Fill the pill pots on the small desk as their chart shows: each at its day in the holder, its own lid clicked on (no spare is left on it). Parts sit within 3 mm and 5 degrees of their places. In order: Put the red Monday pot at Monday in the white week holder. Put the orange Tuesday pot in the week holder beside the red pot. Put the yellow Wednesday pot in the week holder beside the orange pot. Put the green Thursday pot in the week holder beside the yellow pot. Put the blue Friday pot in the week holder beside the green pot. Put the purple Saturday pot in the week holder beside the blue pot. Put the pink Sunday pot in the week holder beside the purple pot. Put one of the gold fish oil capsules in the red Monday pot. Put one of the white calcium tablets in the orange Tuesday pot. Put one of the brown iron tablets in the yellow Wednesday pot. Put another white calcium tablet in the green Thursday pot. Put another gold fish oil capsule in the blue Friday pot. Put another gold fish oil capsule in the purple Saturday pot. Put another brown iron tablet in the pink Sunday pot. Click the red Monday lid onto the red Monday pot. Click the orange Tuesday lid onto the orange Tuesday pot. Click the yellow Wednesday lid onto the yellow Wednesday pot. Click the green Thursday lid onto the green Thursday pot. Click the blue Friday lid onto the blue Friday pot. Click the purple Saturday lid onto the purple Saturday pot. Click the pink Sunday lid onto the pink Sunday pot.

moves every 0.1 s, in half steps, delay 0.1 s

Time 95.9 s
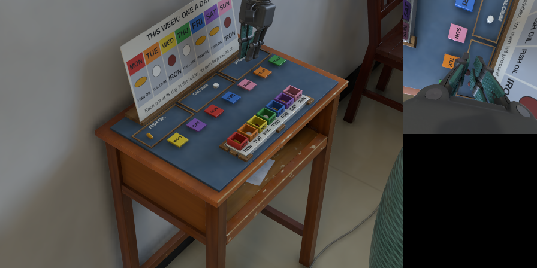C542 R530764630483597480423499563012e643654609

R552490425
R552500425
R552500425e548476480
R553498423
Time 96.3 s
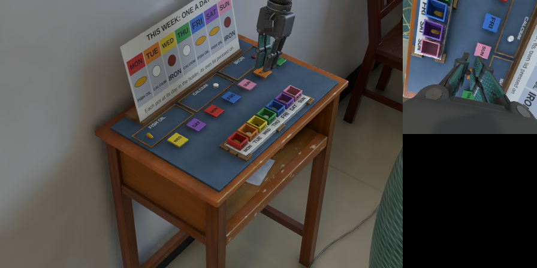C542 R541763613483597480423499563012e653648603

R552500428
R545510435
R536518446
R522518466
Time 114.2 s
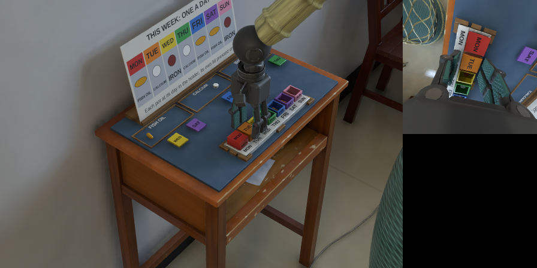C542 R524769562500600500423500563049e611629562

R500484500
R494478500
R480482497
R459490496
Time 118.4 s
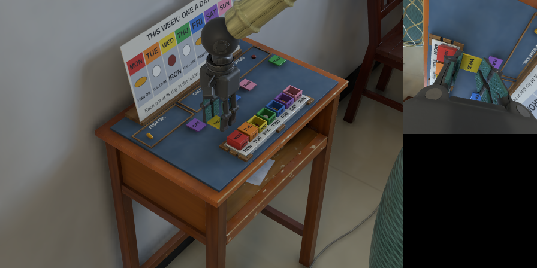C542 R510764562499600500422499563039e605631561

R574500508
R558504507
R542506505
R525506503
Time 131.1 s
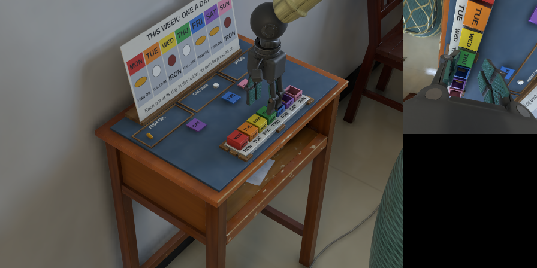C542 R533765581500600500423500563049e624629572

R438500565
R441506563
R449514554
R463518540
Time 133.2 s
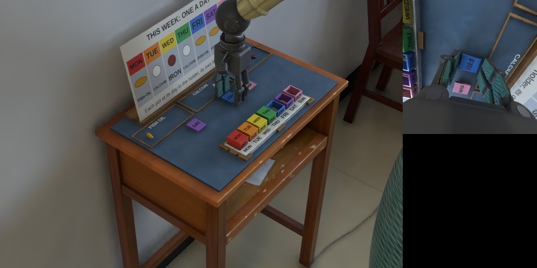C542 R514775600500600500422500563049e608643584

hold
hold
hold
R500480500
R503462497
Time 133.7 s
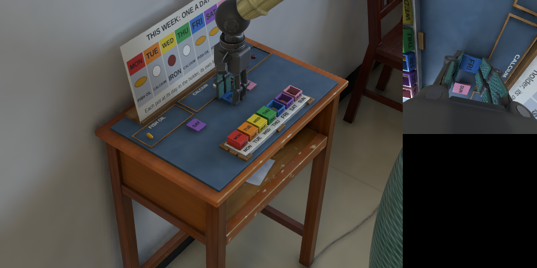C542 R514775600500600500422500563039e609642584

R513454487
R527458476
R548468457
R568478440
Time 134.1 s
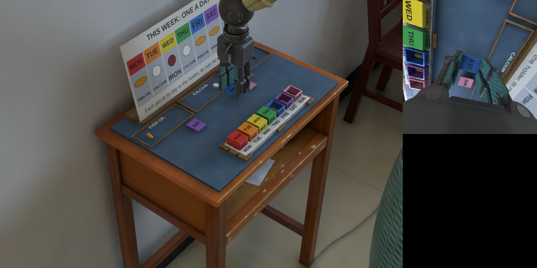C542 R518766597499600500422499563039e616636579

R573488435
R568496440e547470476
R553504452e534480483
R541506464e521488487
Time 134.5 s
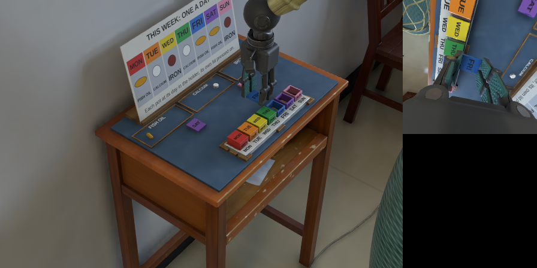C542 R533764584499600501422499563039e627629573

R524506479e511494491
R511504489e506498497
R504502496
hold
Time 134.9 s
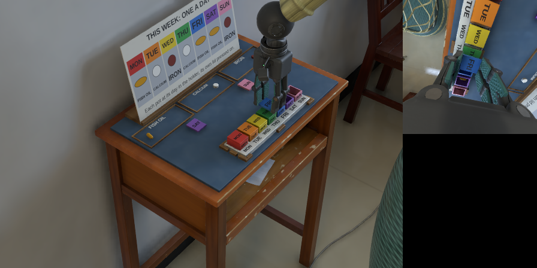C542 R538765580500600500422500563039e628628571

hold
hold
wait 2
R500500497
hold
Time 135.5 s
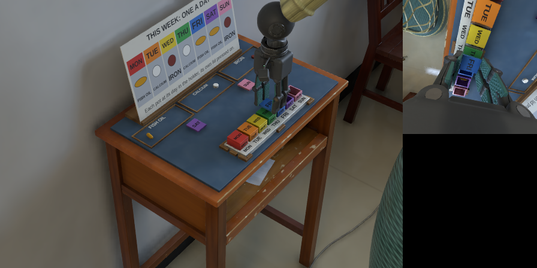C542 R538765579500600500422500563039e629628571

hold
hold
R509502511500502500500
R519504521
R521506524
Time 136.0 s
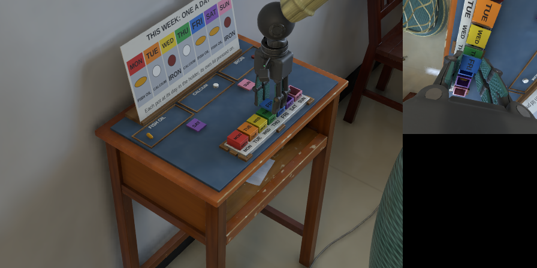C542 R539765581500600500422500563039e630628572

R517508520
R509510511
R504512504501500499500
R501514501
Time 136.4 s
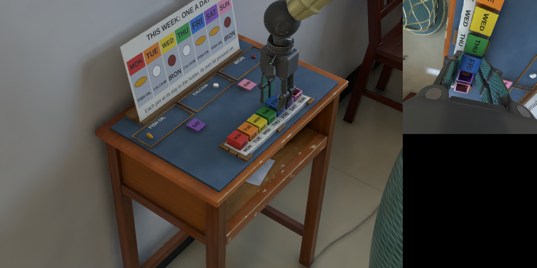C542 R542767584500600500423500563039e631629574

R500514500
R499518499
R500522500
R500522500
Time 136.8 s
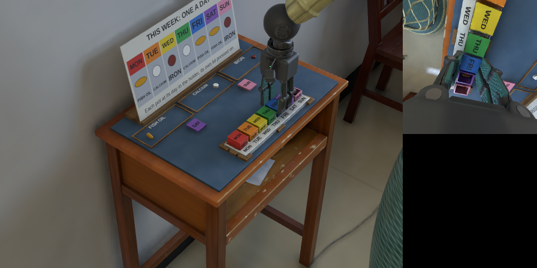C542 R542769584500600500423500563039e629629574

hold
R500512500
R500502500
R500500500
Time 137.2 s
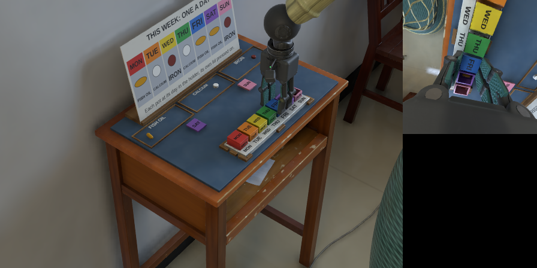C542 R542769584500600500423500563039e630629574

hold
hold
R500500500500500500510
hold
hold
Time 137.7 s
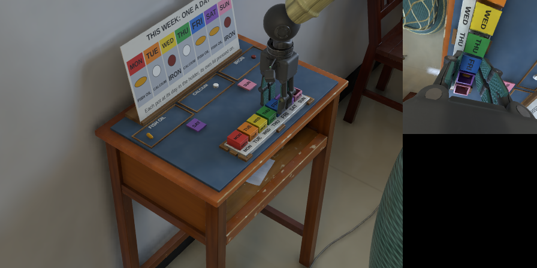C542 R542769585500600500423500563047e630629574

hold
R499492499
R499482499
R491478497
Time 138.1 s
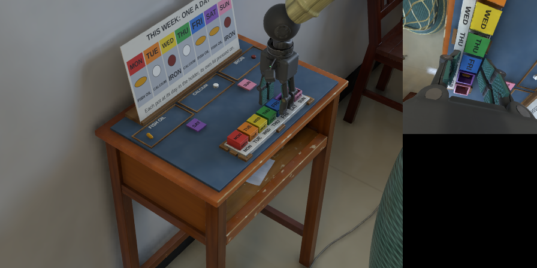C542 R542768585500600500423500563049e631628574

R480484494
R456490490
R429494483
R414496479
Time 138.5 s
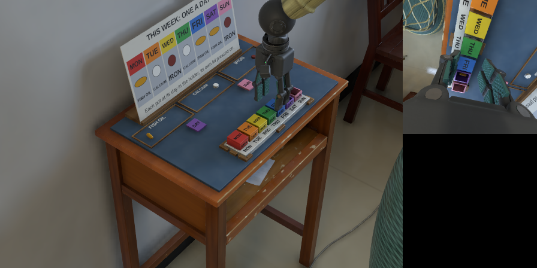C542 R538765583500600500423500563049e628629573

R409498478
R411500479
R412502478
R412502478
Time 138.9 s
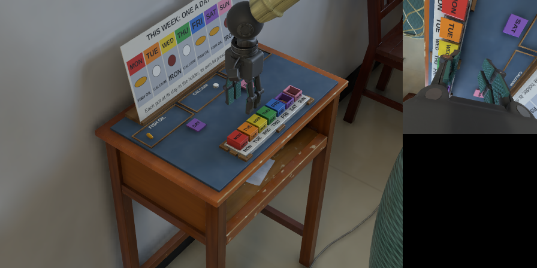C542 R516764578501600500423501563049e609634570

R411500479
R416504479
R428514482
R448518488
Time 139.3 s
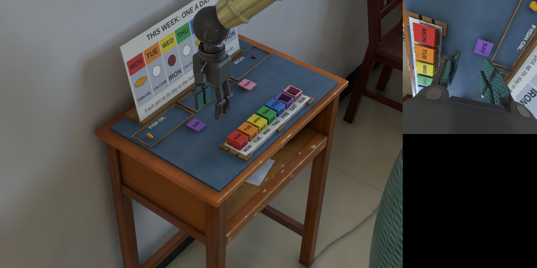C542 R498765574501600500423501563049e595640568

R470516493
R489508497
hold
hold
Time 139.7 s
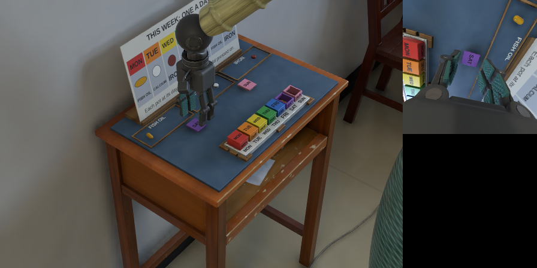C542 R492768572500600500423500563049e591642567

hold
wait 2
R500522500
R500542500500498500500
R500538500
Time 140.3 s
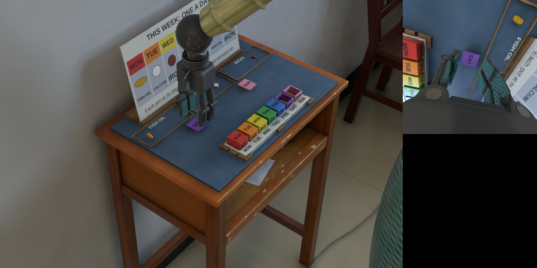C542 R492771572500600500422500563049e589644568

R501518499
hold
R500502500
hold
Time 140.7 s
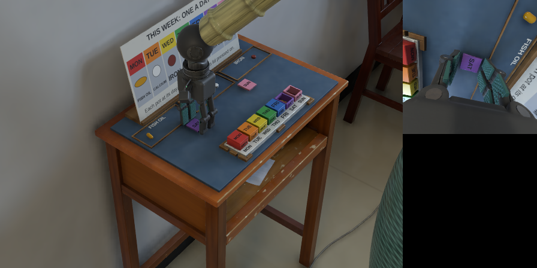C542 R492775572500600500422500563049e588644568

R500500500500500500482
hold
hold
hold
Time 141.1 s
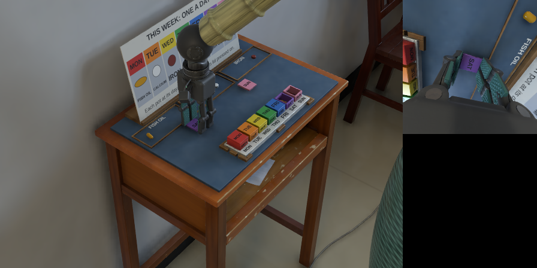C542 R492775573500600500422500563039e588645568

hold
hold
R499480499
R503462500
R517454503
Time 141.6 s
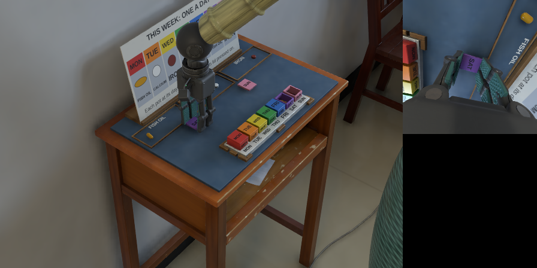C542 R492771573500600500422500563039e590643568

R534458508
R562468517
R588476525
R602488528
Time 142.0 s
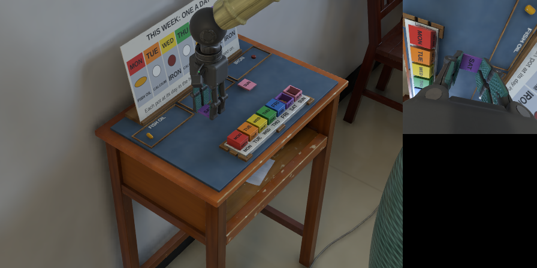C542 R505764576500600500422500563039e603636569

R605496531
R603500529
R602500528
R598500526e579484517
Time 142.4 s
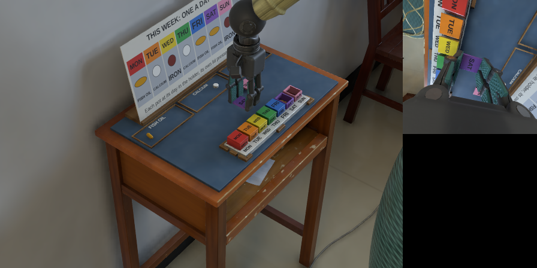C542 R527764582499600500422500563039e621630573

R585500525
R568502519
R551506514
R531506508
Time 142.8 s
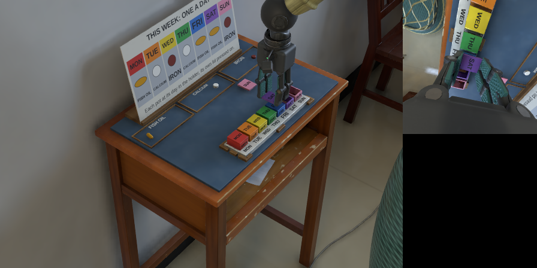C542 R543764587500600500422500563039e634628575

R514504506
hold
R500500500
hold
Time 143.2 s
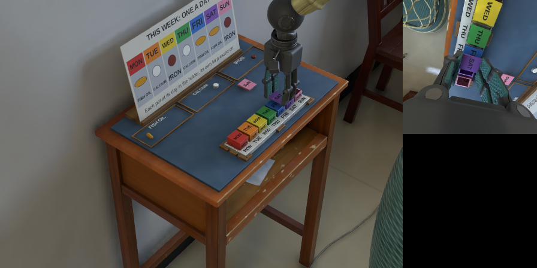C542 R545765587500600500422500563039e635628575

hold
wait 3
R510502510
R519504521
R520506525
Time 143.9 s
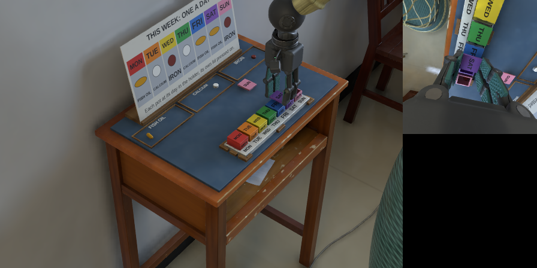C542 R547765590500600500422500563039e637629576

R516508521
R510510513
R504512504
R500514500
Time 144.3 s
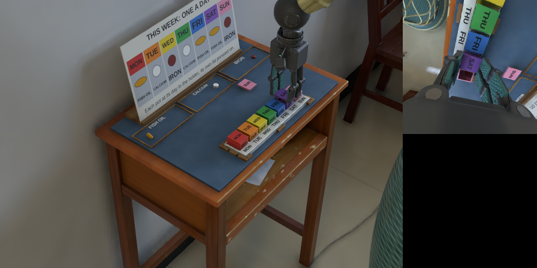C542 R549768593500600500422500563039e638630578

R499514499
R500516500
R500522500
R500524500
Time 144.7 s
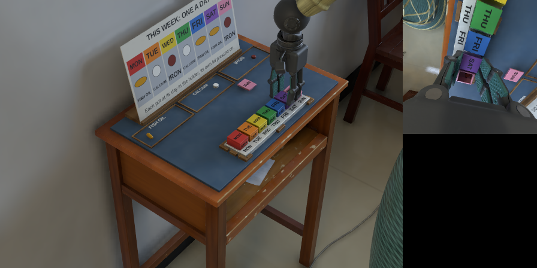C542 R549769593500600500422500563039e636630579

R500522500
R500512500
R500502500
R500500500
R500500500
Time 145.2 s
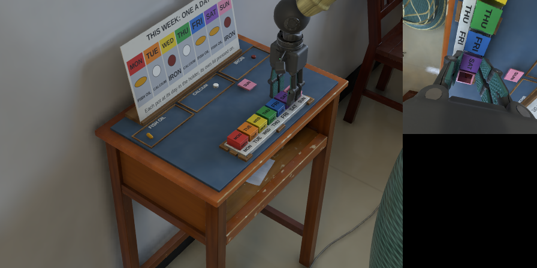C542 R549769593500600500422500563039e637630579

hold
hold
R500500500500500500510
hold
hold
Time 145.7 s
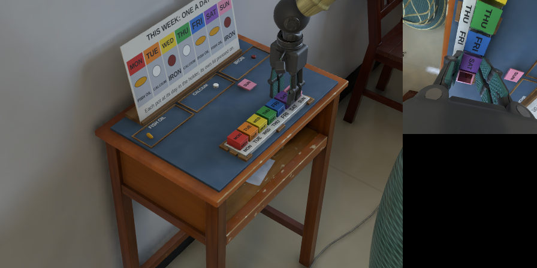C542 R549769593500600500422500563050e637630579

hold
R500494500
R500482500
R494478503
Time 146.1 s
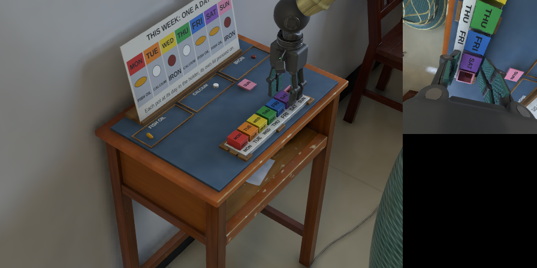C542 R549768593500600500422500563049e638630578

R485482513
R465490530
R447494548
R437496558
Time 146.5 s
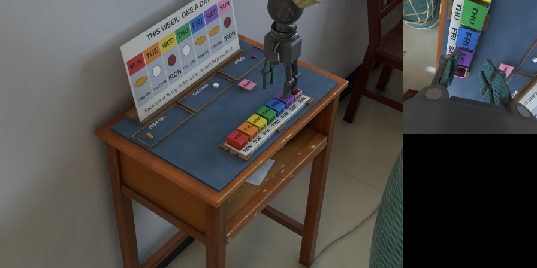C542 R542765599500600500422500563049e635632581

R434500561
R438506557
R445514550
R459518536501502501500
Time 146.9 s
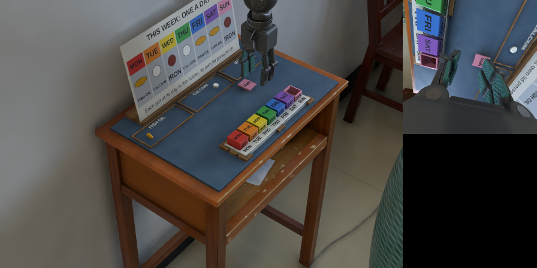C542 R529766612501600500422501563049e624639588

R477516520
R490508507
hold
hold
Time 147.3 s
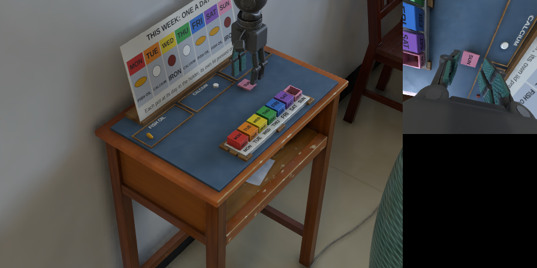C542 R526768614500600500423500563049e621641589

hold
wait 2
R501522499
R503540500500498500500
R501536501
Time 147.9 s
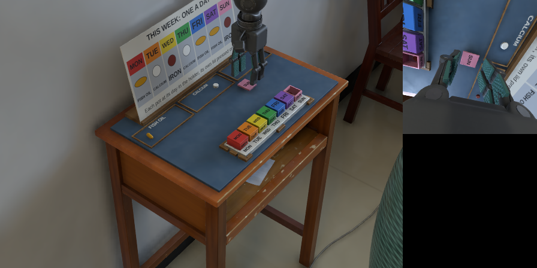C542 R526771614500600500422500563049e619643590

R500518500
R501506499
hold
R500500500
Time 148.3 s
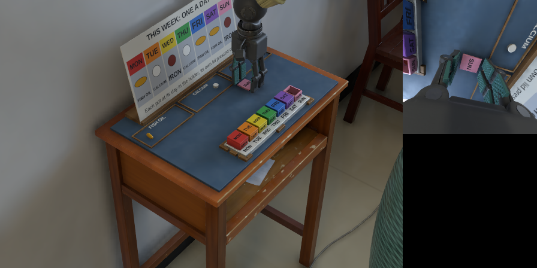C542 R526775614500600500422500563049e618643591

R500500500500500500482
hold
hold
hold
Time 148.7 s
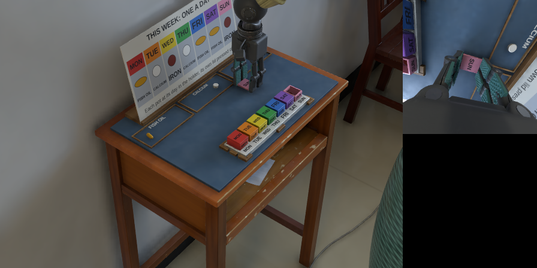C542 R526775615500600500422500563039e618644591

hold
hold
R499480499500500500490
R501460496
R514452489
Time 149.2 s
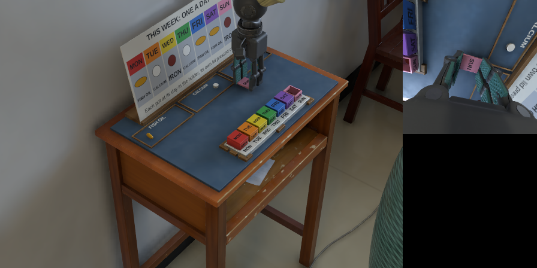C542 R526771614500600500422500563039e620642590

R528458477e541476487
R551470460
R570478443
R576486440
